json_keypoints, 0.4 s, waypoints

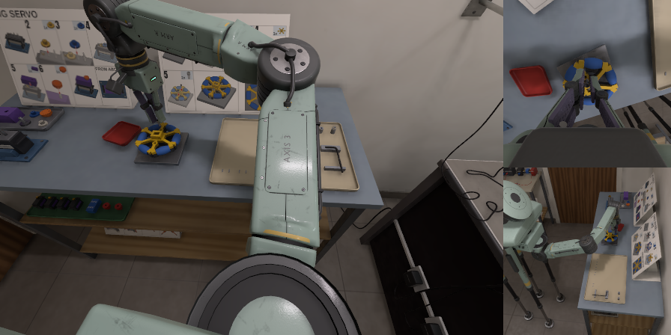R 651 380 104, 0 -1 -100, -27 -96 1, 9. Base. Camera 230 17 489, 60 13 -79, 21 -98 0
{"arm": {"points": [651.4, 380.7, 224.1, 655.3, 393.4, 104.0, 647.6, 365.9, 104.2]}, "base": [0.0, 0.0, 0.000]}

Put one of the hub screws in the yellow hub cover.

{"arm": {"points": [650.6, 382.7, 215.1, 653.5, 392.2, 95.1, 648.1, 372.9, 95.1]}, "base": [0.0, 0.1, 0.000]}
